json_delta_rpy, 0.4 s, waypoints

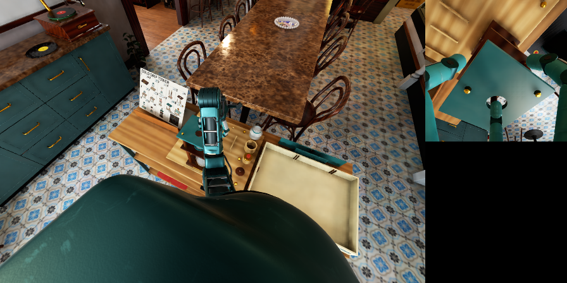R 423 293 367, -1 1 -100, -95 -31 1, 87, tips 0 -52 152, 45 26 152, -46 26 152. Base. Head 38 59. Camera 83 43 934, 41 32 -85, 62 -79 0

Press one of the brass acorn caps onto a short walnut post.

{"arm": {"position": {"x": 59.5, "y": -71.3, "z": 2.3}, "rotation": {"roll": -0.2, "pitch": -0.4, "yaw": -11.4}, "grip": 0.34, "thumb": {"thumb_x": 0.0, "thumb_y": 20.3, "thumb_z": -0.2}, "index": {"index_x": -16.8, "index_y": -10.0, "index_z": -0.2}, "middle": {"middle_x": 16.7, "middle_y": -9.9, "middle_z": 0.0}}}
